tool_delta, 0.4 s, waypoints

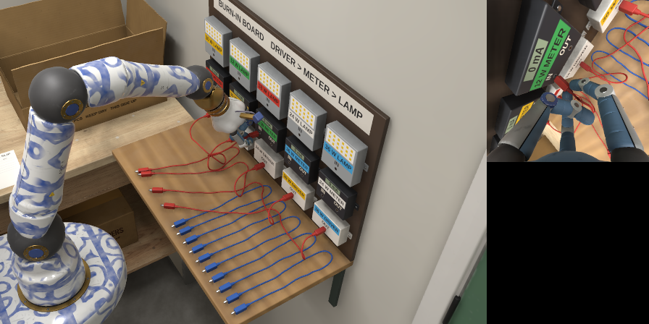R 28 895 1052, 47 84 29, -71 55 -45, 19, tips 0 29 102, 10 5 145, -11 5 145. Base. Camera 1053, 1 68 73, 100 -2 0

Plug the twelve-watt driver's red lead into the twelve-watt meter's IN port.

R500499500500500500481t500500500i486493490m515494490 B500500500
